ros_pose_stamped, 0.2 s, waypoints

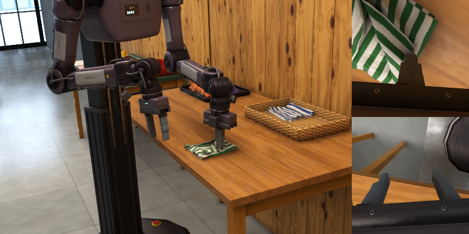R 383 -185 136, 17 -4 -98, -96 23 -17, 70. L 431 60 35, -4 0 -100, 100 1 -4, 0. Base. Camera 1283 -1042 588, -66 69 -30, 73 68 -6
right_pose: {position: {x: 0.3828, y: -0.1851, z: 0.1365}, orientation: {x: -0.619, y: 0.781, z: -0.067, w: 0.055}}
right_gripper: {position: 0.0697}
left_pose: {position: {x: 0.4309, y: 0.0602, z: 0.0352}, orientation: {x: -0.702, y: -0.712, z: 0.013, w: 0.013}}
left_gripper: {position: 0.0000}
base: {forward: 0.0000, left: 0.0000, turn_left: 0.000}

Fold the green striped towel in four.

right_pose: {position: {x: 0.3830, y: -0.1852, z: 0.1364}, orientation: {x: -0.619, y: 0.781, z: -0.067, w: 0.055}}
left_pose: {position: {x: 0.4309, y: 0.0592, z: 0.0361}, orientation: {x: -0.702, y: -0.712, z: 0.008, w: 0.008}}
left_gripper: {position: 0.0090}
